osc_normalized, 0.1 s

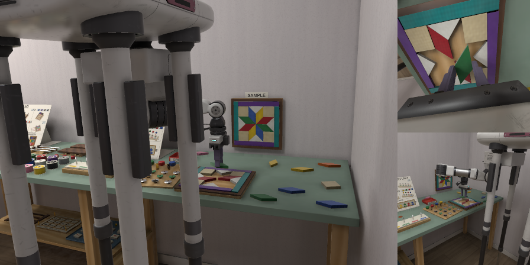R 581 -80 79, -1 -1 -100, 100 6 -1, 37. Base. Camera -609 -487 479, 90 37 -21, 37 -93 -4

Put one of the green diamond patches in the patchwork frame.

[-0.018, 0.078, -0.022, 0.000, -0.001, -0.016, 0.41, 0.000, 0.000, 0.000]
